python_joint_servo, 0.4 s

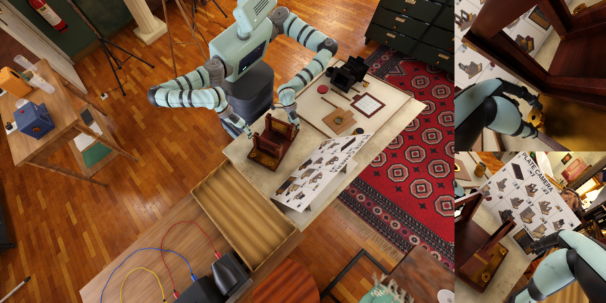R joints 111 120 -73 130 -103 75 -170, 458 -342 254, 0 0 -100, 99 17 0, 81, tips 13 -10 103, 18 89 104, 3 90 105. L joints 103 27 -83 99 74 -91 115, 537 -85 44, 0 0 -100, -97 24 0, 3, tips 0 -30 105, 25 -53 106, 6 -38 58. Torso joints 107. Base. Camera 867 -563 1037, -43 12 -89, 63 75 -20
right.servo_j([1.939, 2.091, -1.273, 2.275, -1.797, 1.302, -2.966])
right.gripper.move(0.081)
right.move_thumb(0.013, -0.010, 0.103)
right.move_index(0.018, 0.089, 0.104)
right.move_middle(0.003, 0.090, 0.105)
left.servo_j([1.791, 0.475, -1.446, 1.725, 1.291, -1.587, 2.000])
left.gripper.move(0.003)
left.move_thumb(0.000, -0.030, 0.105)
left.move_index(0.025, -0.053, 0.106)
left.move_middle(0.006, -0.038, 0.058)
torso.move(0.107)
base.move(0.000, 0.000, 0.000)

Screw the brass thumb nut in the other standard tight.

right.servo_j([1.939, 2.091, -1.273, 2.276, -1.796, 1.302, -2.967])
left.servo_j([1.790, 0.476, -1.446, 1.725, 1.290, -1.586, 1.999])
left.gripper.move(0.015)
left.move_thumb(0.007, -0.021, 0.104)
left.move_index(0.017, -0.061, 0.105)
left.move_middle(0.005, -0.038, 0.058)
